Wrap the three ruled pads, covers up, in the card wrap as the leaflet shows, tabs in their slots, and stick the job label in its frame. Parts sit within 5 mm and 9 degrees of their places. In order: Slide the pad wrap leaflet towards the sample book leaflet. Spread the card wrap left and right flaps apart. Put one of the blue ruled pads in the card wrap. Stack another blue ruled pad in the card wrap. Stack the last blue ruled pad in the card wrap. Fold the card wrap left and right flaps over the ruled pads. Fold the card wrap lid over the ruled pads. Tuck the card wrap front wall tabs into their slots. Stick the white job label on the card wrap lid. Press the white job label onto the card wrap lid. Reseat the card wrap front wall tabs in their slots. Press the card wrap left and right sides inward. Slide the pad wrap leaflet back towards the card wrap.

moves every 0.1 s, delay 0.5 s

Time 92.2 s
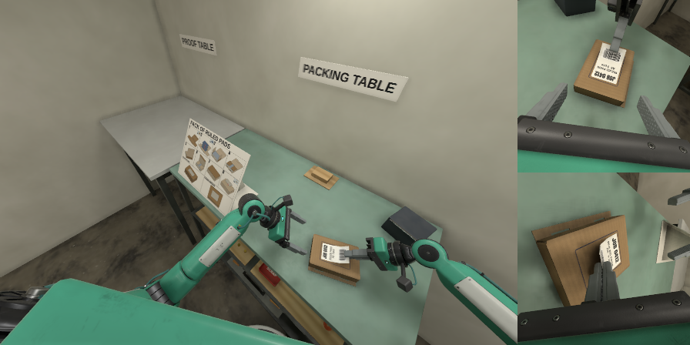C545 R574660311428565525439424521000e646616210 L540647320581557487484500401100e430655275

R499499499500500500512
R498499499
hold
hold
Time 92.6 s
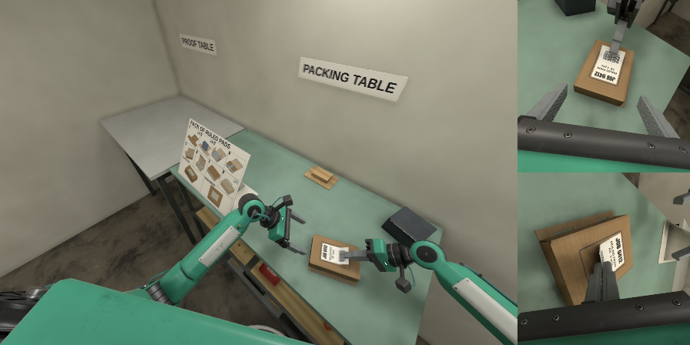C545 R574662311428565525439424521000e646617210 L540647320581557487484500401100e430655275

hold
R500498499
R502497499
R504495498
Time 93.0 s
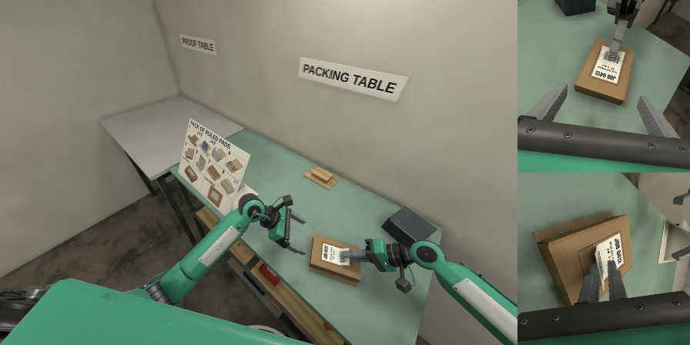C545 R574662311428565525439424521012e646617210 L540647320581557487484500401100e430655275

R508492496
R508488495
R496486500
R480488506
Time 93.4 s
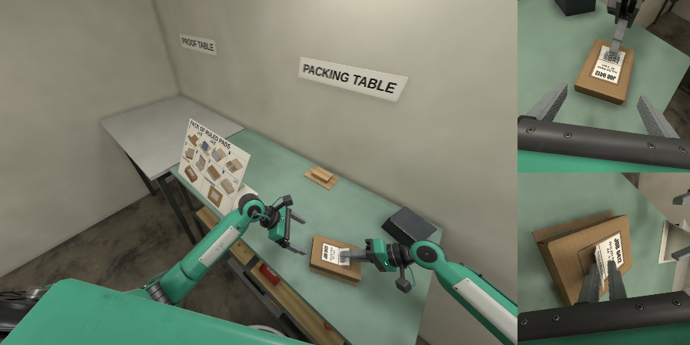C545 R574662311428565525439424521012e646617210 L540647320581557487484500401100e430655274

R470495510
R470501510
R480506506
R490509501
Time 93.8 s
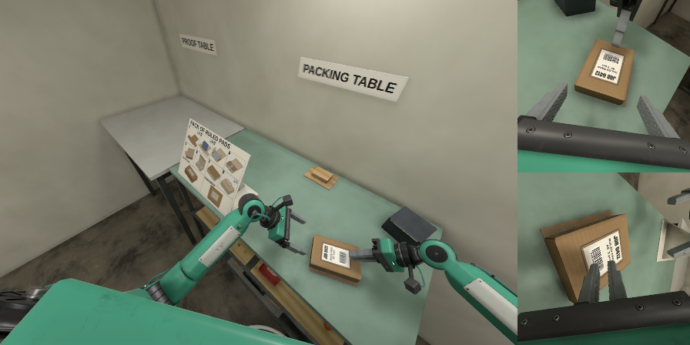C545 R577658310428565525439424521012e648613209 L540647320581557487484500401100e429655275

R496506499
hold
hold
hold
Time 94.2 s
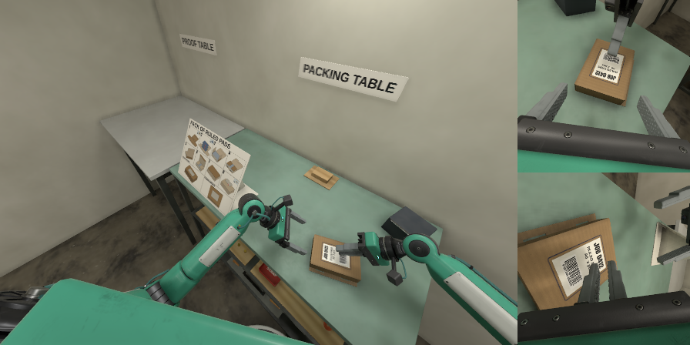C545 R566657314428565524439424521012e645619214 L540647320581557487484500401100e430655274

R500504499
R501509499500499500500
R500511499
R500509499
R499505499
